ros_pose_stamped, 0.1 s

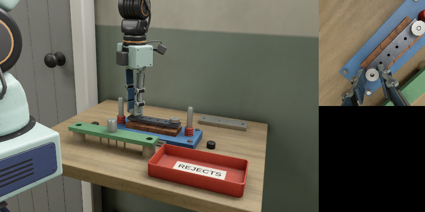R 446 60 84, 0 0 -100, -23 -97 0, 27. Base. Camera -134 -499 355, 74 59 -31, 63 -77 3
pose: {position: {x: 0.4460, y: 0.0603, z: 0.0842}, orientation: {x: 0.993, y: -0.114, z: 0.002, w: 0.001}}
gripper: {position: 0.0274}
base: {forward: 0.0000, left: 0.0000, turn_left: 0.000}

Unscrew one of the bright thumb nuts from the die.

pose: {position: {x: 0.4455, y: 0.0590, z: 0.0842}, orientation: {x: 0.954, y: -0.301, z: 0.002, w: 0.001}}
gripper: {position: 0.0387}
